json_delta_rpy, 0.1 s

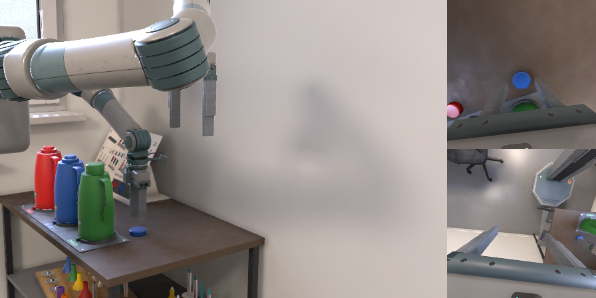R 398 -391 445, 0 0 -100, 0 100 0, 128. L 534 155 59, 0 0 -100, -16 -99 0, 73. Base. Camera -243 -1421 626, 57 80 -19, 82 -58 2

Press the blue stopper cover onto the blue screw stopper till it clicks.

{}
